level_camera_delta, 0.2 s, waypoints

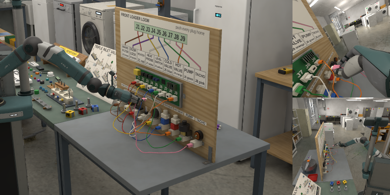R -32 732 2058, 82 40 41, 45 1 -90, 5, tips 16 32 124, 17 60 125, 6 45 62. Base. Camera 995, 0 33 94, 100 1 0

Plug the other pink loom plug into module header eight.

R536497505500498501495t502514496i502485495m500500501 B500500500
